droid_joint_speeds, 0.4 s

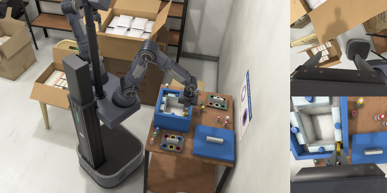R joints 34 4 -23 109 -12 51 -84, 234 -519 176, 0 0 -100, 54 -84 0, 11. L joints 28 -2 -4 98 -18 74 -29, 311 455 292, 0 0 -100, 0 -100 0, 110. Torso joints 512. Base. Camera -754 -1111 1436, 51 48 -72, 71 -71 2

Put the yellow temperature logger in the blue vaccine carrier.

[0.01, 0.01, 0.00, 0.01, 0.01, -0.02, -0.01, 0.94, 0.00, 0.00, 0.00, 0.00, 0.00, 0.00, 0.00, 0.00, 0.000, 0.000, 0.000, 0.000]
